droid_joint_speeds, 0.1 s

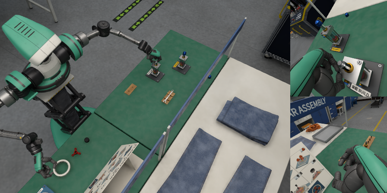R joints 98 95 -91 120 41 -58 127, 532 -442 272, 69 27 -67, 35 -94 -1, 6, tips 17 32 106, 18 62 108, 7 43 74, -9 40 66, -22 39 59. L joints 23 84 -22 83 56 -60 53, 478 637 128, -1 0 -100, -66 -76 1, 0, tips 18 -35 105, 19 -55 108, 7 -44 67, -10 -40 59, -21 -40 53. Torso joints 269. Base. Camera 1123 -467 1574, -30 45 -84, 82 57 2

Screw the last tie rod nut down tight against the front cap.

[0.00, 0.00, 0.00, 0.00, 0.00, 0.00, 0.00, 0.93, 0.000, 0.000, 0.000, 0.000, 0.000, 0.000, 0.000, 0.000, 0.000, 0.000, 0.000, 0.000, 0.000, 0.000, 0.000, -0.20, 0.21, -0.01, -0.38, 1.62, 0.79, -2.44, 1.00, 0.003, -0.012, -0.006, 0.004, 0.014, -0.010, 0.000, 0.000, -0.018, 0.004, -0.009, -0.010, 0.000, 0.000, 0.000, 0.000, 0.000, 0.000, 0.00]
